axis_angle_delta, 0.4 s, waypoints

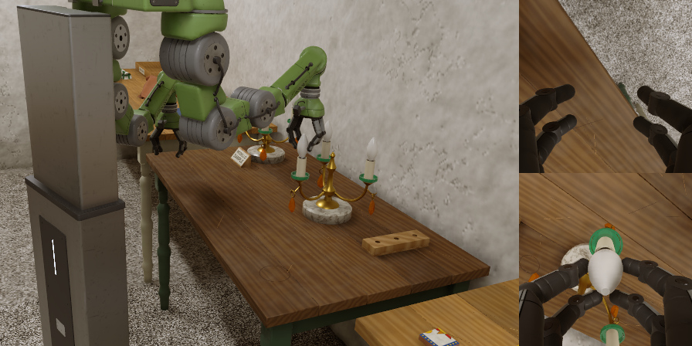R 586 -107 256, -1 0 -100, -26 96 0, 29, tips 19 -22 147, 18 23 146, -18 11 143, -18 -11 143. L 440 407 124, 0 0 -100, -55 83 0, 63, tips 19 40 147, 18 -39 146, -18 -40 147, -18 40 146. Base. Camera -618 -1091 722, 67 66 -34, 71 -70 5

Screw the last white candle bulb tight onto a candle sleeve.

right position: -0.3 -1.5 0.0; rotation: 0.00 0.00 -1.00 52.8; gripper: 1.5; thumb: 0.0 0.8 -0.2; index: 0.0 -1.0 -0.3; middle: 0.0 0.0 0.0; ring: 0.0 -0.1 0.0
left position: 0.0 -0.1 0.0; rotation: -0.79 0.61 0.01 0.3; gripper: 6.4; thumb: 0.0 -0.1 0.0; index: 0.0 0.0 0.0; middle: 0.0 0.0 0.0; ring: 0.0 0.0 0.0
base: 0.0 0.0 0.0
